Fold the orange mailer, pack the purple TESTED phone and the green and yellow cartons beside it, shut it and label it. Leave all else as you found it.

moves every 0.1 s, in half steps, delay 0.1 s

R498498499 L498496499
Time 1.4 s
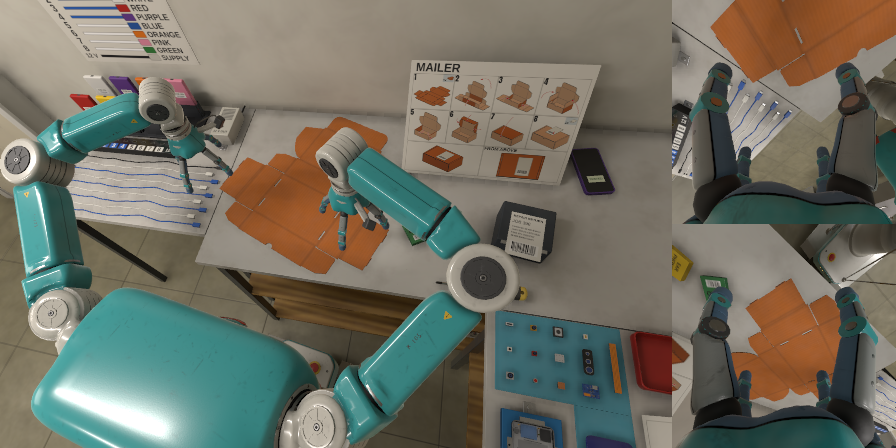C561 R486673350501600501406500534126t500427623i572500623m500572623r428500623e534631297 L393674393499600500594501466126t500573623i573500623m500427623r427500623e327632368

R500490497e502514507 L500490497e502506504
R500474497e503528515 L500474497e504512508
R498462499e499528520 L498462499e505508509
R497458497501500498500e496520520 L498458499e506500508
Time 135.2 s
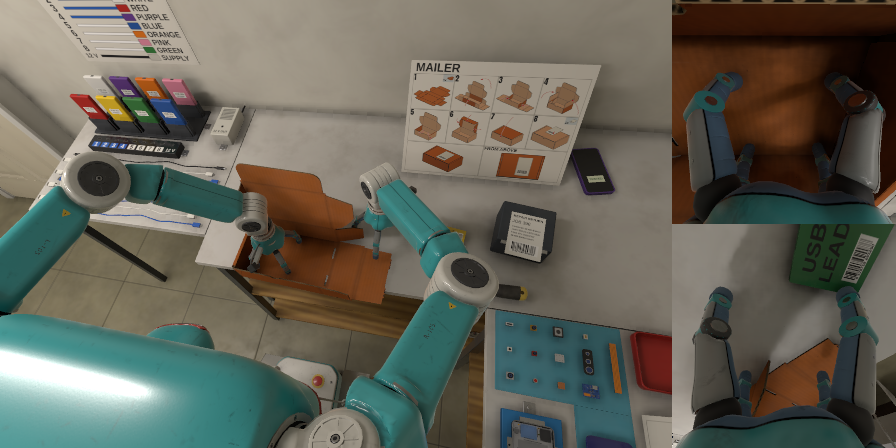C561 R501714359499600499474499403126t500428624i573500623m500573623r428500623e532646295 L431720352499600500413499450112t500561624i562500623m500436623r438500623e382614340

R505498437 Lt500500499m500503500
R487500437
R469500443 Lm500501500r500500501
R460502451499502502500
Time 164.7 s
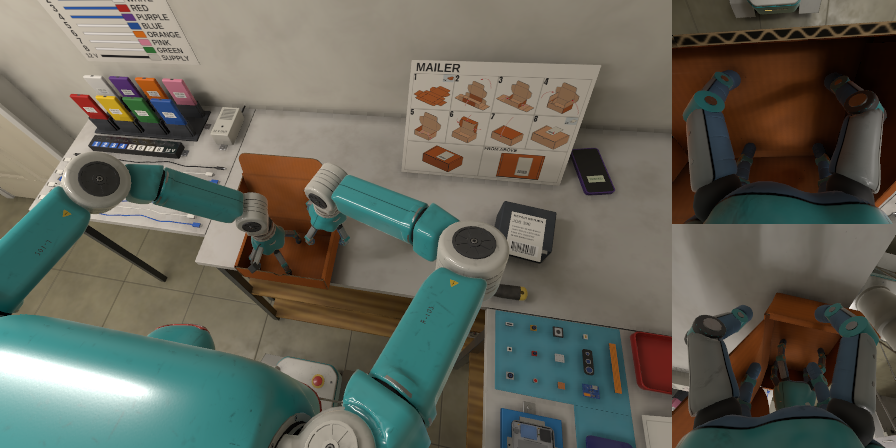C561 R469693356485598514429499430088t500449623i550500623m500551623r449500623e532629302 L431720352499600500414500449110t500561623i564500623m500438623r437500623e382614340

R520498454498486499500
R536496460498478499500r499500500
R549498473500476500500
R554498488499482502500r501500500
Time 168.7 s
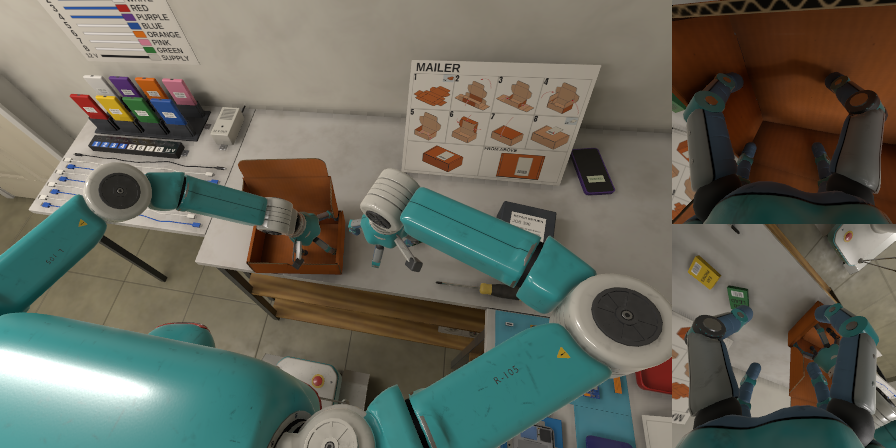C561 R501663333495597523406488532088t500449623i550500623m500551623r449500623e558607273 L462713361529593524429537441110t500562623i561500623m500438623r438500623e393617334

R497476497504536501500 L521498528500490500500
R496474499504536501500 L518498522500492500500
R494474498505536504500 L512498520501494498500
R495476496505536507500 L508496512501496498500
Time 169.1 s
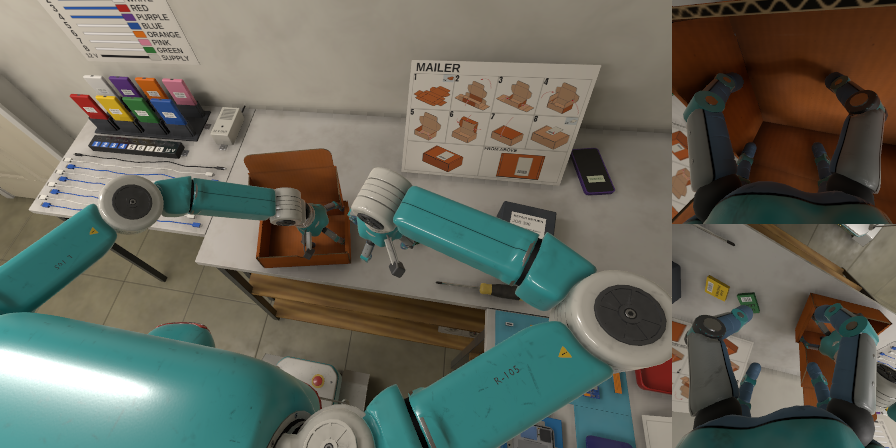C561 R500658333500596527419484556088t500449623i550500623m500551623r449500623e557605274 L466714367527593525433537436110t500562623i561500623m500438623r438500623e395623332

R497478497505532507500 L505496507502496501500
R498486499503520503500
R498494499
hold
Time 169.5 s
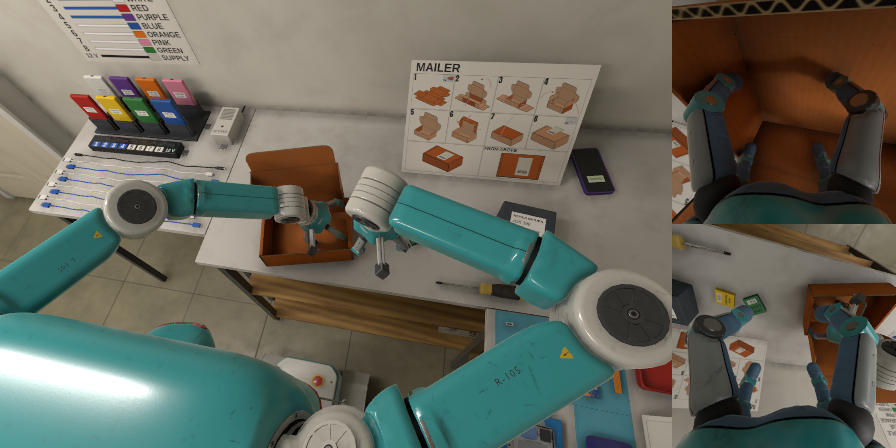C561 R500655333502596529429480567088t500449623i550500623m500551623r449500623e557604274 L466714368526593526434537435110t500562623i561500623m500438623r438500623e396624331

hold
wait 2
R500496497 L500496497
R498496496
L500496497
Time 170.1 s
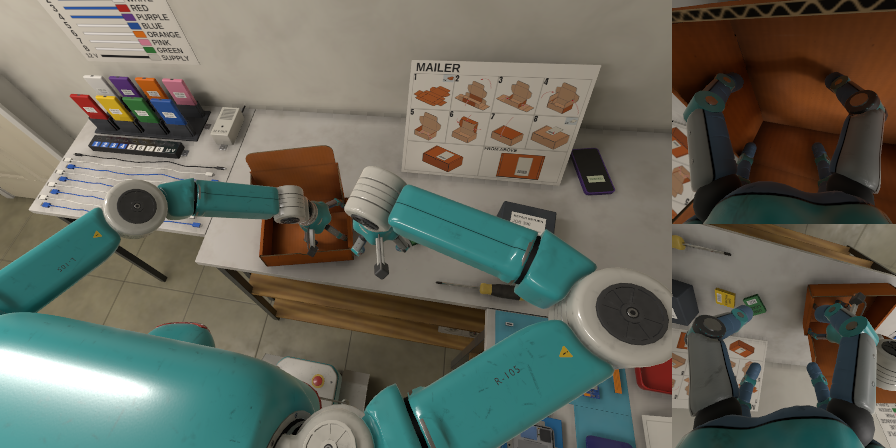C561 R499655333501596529429481567088t500449623i550500623m500551623r449500623e557604274 L466713368526593526433537435110t500562623i561500623m500438623r438500623e396624331

hold
hold
R498490499502512504500 L489486491495498503500
R497482497503526505500 L476472482490496510500
R495478496505532507500 L462452474485498519500
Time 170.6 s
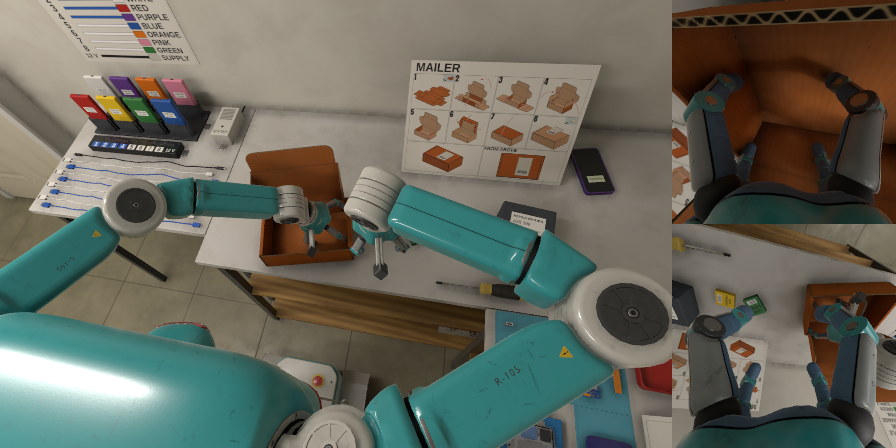C561 R499654333502595530433479571088t500449623i550500623m500551623r449500623e557603274 L465712366524594524433534434110t500562623i561500623m500438623r438500623e394620333

R494480498505530507500 L454438467481502523500
R496480499504530508500 L450426466484510523500e475428518
R496480499504530508500e497498503 L447426464489518522500e473424514
R496482499505530509500e497488500 L443432456495524519500
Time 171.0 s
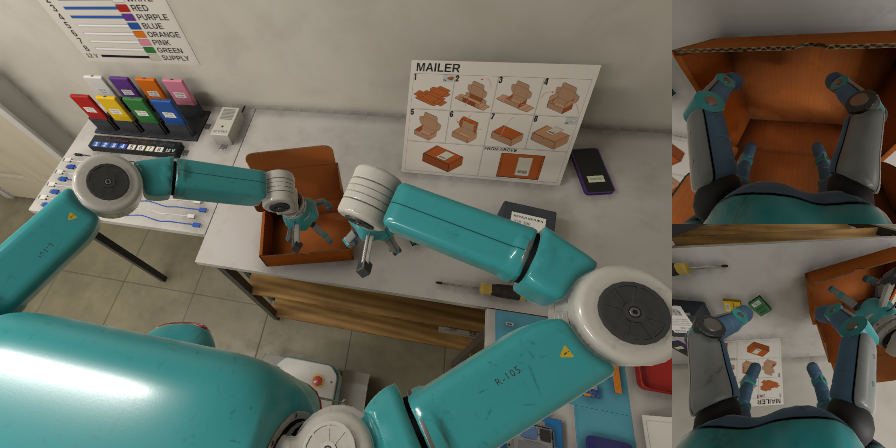C561 R498650333503595532453473584088t500449623i550500623m500551623r449500623e557602275 L454699360510599513427516434110t500562623i561500623m500438623r438500623e389605337

R497482497505530509500e498488499 L438444449499530514500
R496480499505530509500 L438454449504534511500
R494482498505528509500 L437464451505534509500
R496482499505528509500 L438460459505534509500
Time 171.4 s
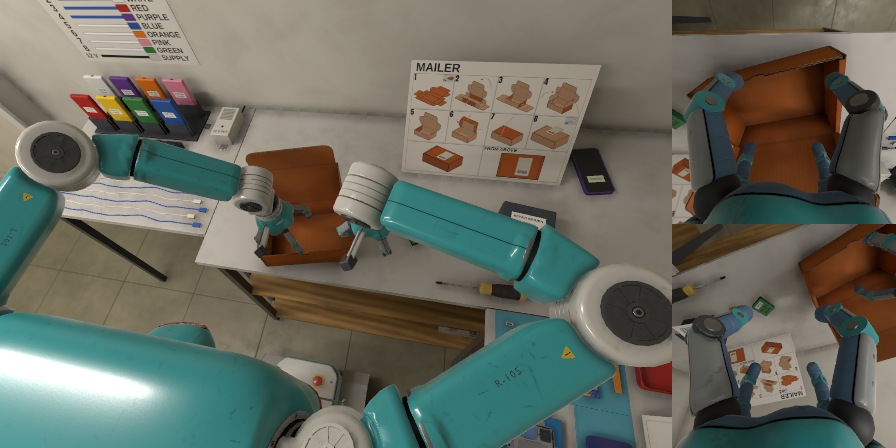C561 R497647333504593535475467591088t500449623i550500623m500551623r449500623e556600275 L441688349502599512412508453110t500562623i561500623m500438623r438500623e380590338

R496482499504530511500 L438456472505534509500
R494482498505530512500 L437452482508534509500
R496482499507528511500 L437450492508534509500
R496482499505528509500 L437448498506532508500e446446490
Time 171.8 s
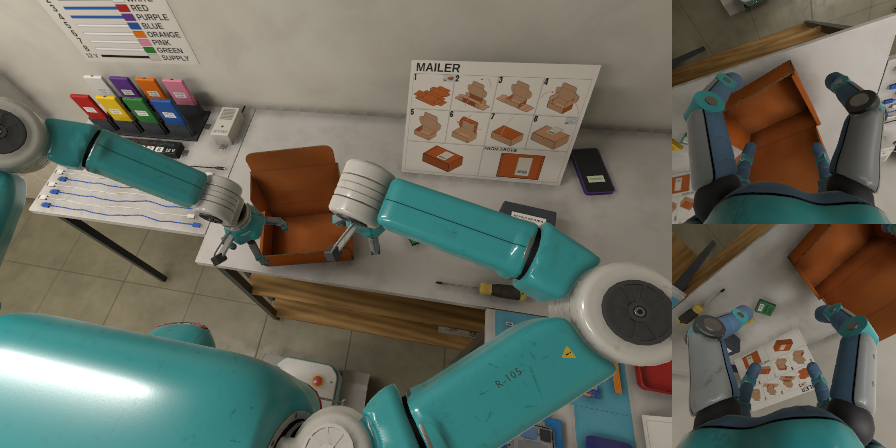C561 R497643333504592538499462592088t500449623i550500623m500551623r449500623e556599275 L427678344500599517403504477110t500562623i561500623m500438623r438500623e370578337

R494482501504528511500 L436446502508532506500
R496482499505528512500 L437444508509534508500
R496482499507530511500 L436442512511534509500
R496482499505530509500 L435442513511532509500
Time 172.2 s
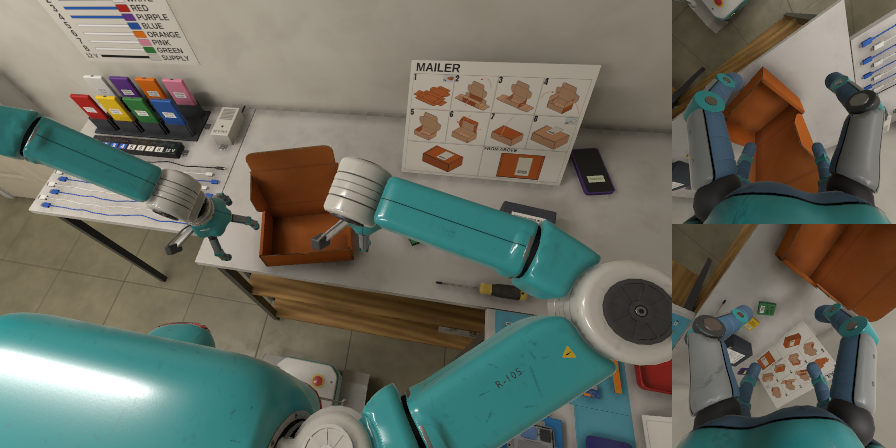C561 R496640333505591541522459589088t500449623i550500623m500551623r449500623e556598275 L414667345500597523400499502110t500562623i561500623m500438623r438500623e356567334

R493482499504528511500 L435440516509532508500
R493484499505528512500 L435442516509532508500e419466469
R496484499505530512500 L434440518509534508500e416468464
R497482497505528509500 L436440518509534508500
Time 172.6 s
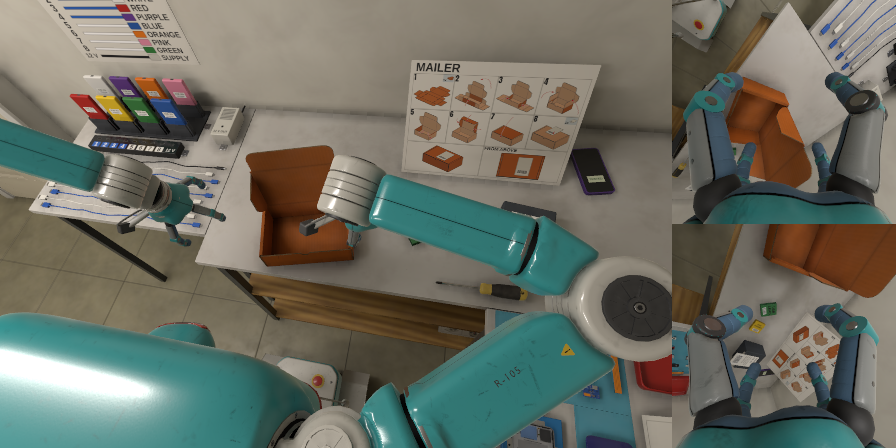C561 R495637333506590543545459580088t500449623i550500623m500551623r449500623e555597276 L399654349501595530404493527110t500562623i561500623m500438623r438500623e338559327

R496482499505528509500 L436440518511532506500
R494484501505528509500 L435442519512532507500
R496484499505526509500 L436442518511532509500
R496486499504520508500 L447450514508528506500
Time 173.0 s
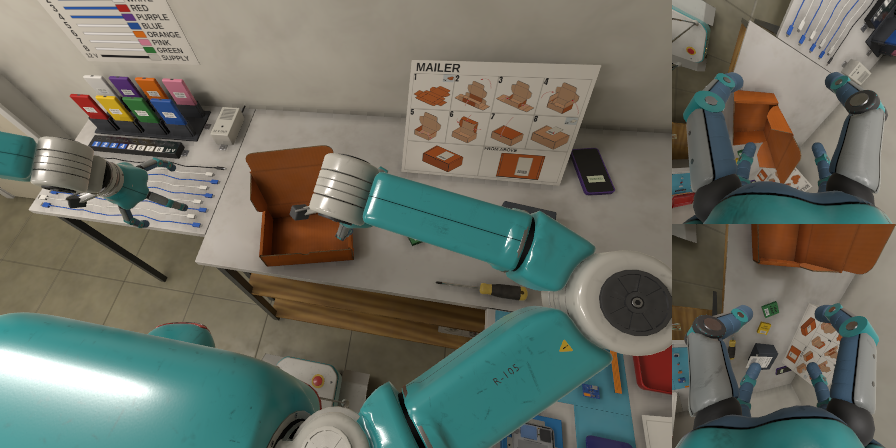C561 R494633333509589545564460566088t500449623i550500623m500551623r449500623e554596278 L385642354505593537414485549110t500562623i561500623m500438623r438500623e318558317

R497490497502514507500 L458460510506522505500
R498492499502512504500 L468472507505516504500e463504472
R500494500503508503500 L478478505503512503500
R498494499502504501500 L490488502
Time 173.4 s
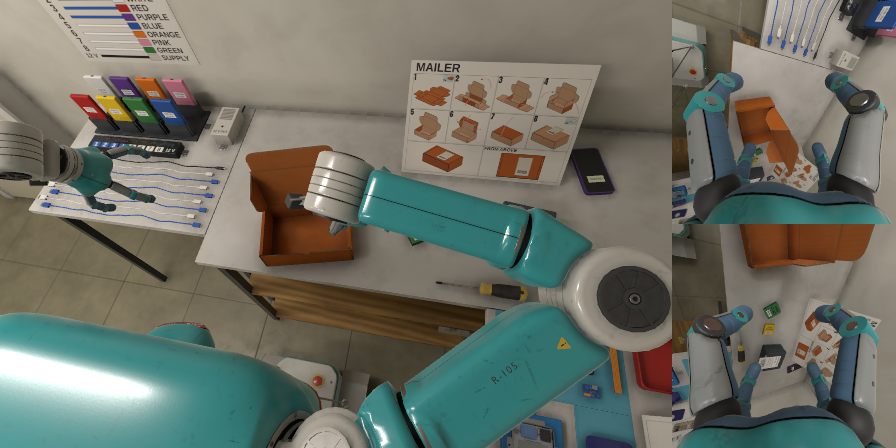C561 R493632333510588546572462558088t500449623i550500623m500551623r449500623e553596279 L377634356508591539423481561110t500562623i561500623m500438623r438500623e308560311

hold
R500498500
hold
hold
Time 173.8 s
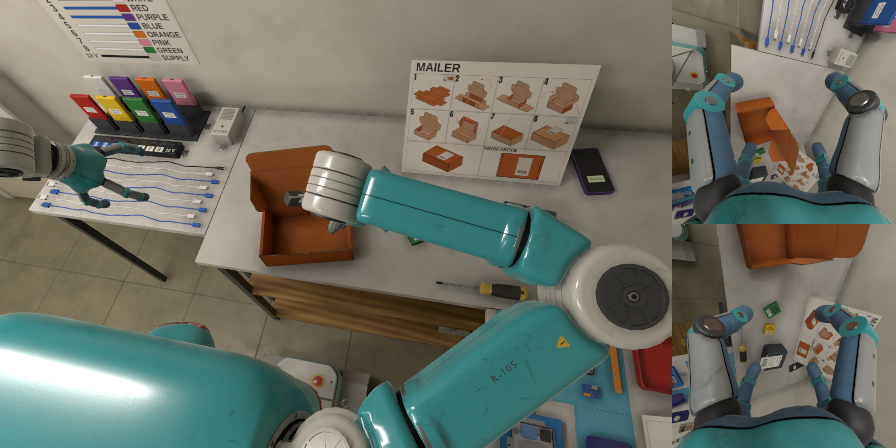C561 R493632334510588546573462557088t500449623i550500623m500551623r449500623e553596279 L376633356509591540424480562110t500562623i561500623m500438623r438500623e308560311

hold
B499500498
B496500490
L498496496502500501500 B492500478
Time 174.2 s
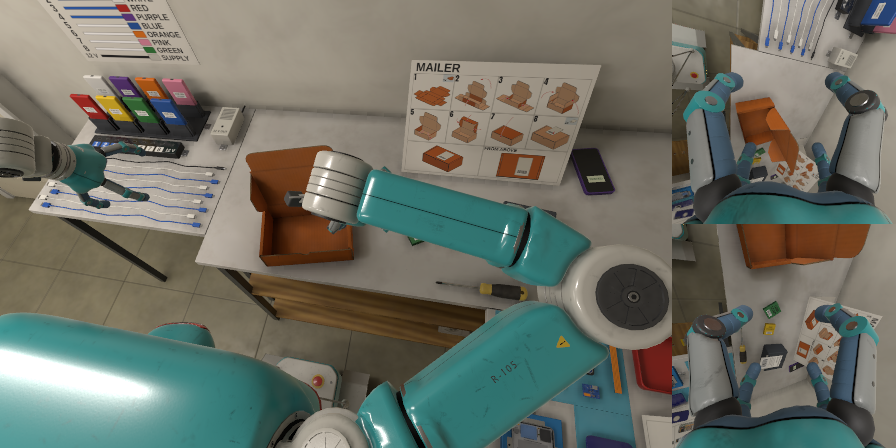C561 R494632333510588546574463557088t500449623i550500623m500551623r449500623e553596277 L377634356509592539425480563110t500562623i561500623m500438623r438500623e308560311

R501496493 L499496494 B488500467
B485499457
B481498447
R500498500 L502498501 B478498436
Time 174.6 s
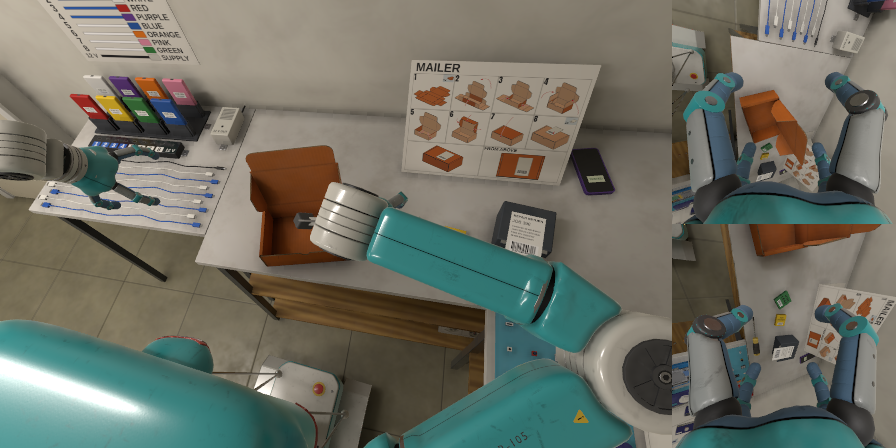C561 R500632318515588544579462549088t500449623i550500623m500551623r449500623e553596256 L386633353512591539432479570110t500562623i561500623m500438623r438500623e313560316

B475497424
R501496496 L501496498 B473496416
B472495404
R501498498 L501498498500502500500 B471494395
